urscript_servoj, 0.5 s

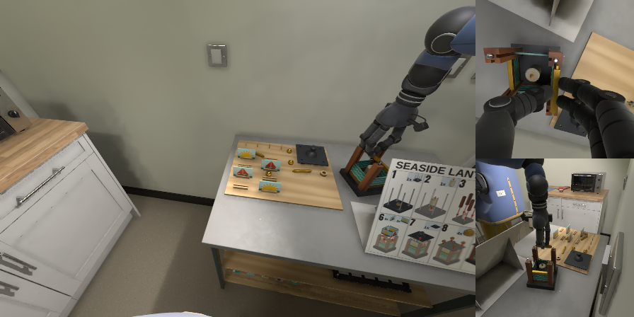R joints 125 40 -124 103 -72 25 33, 766 -275 188, -1 5 -100, -45 89 5, 4, tips 0 -13 176, 15 14 178, -15 13 178. Torso joints 589. Base. Camera 135 21 611, 70 24 -68, 32 -95 -1
servoj([2.1798, 0.7027, -2.1631, 1.8060, -1.2637, 0.4302, 0.5692])
rq_move(248)
set_thumb([0.000, -0.013, 0.176])
set_index([0.015, 0.014, 0.178])
set_middle([-0.015, 0.013, 0.178])
set_torso([0.589])
set_base([0.000, 0.000, 0.0000])

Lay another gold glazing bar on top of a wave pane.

servoj([2.1709, 0.7303, -2.1558, 1.8320, -1.2288, 0.3892, 0.5696])
rq_move(255)
set_thumb([0.000, 0.004, 0.168])
set_index([0.015, 0.000, 0.172])
set_middle([-0.015, -0.002, 0.172])
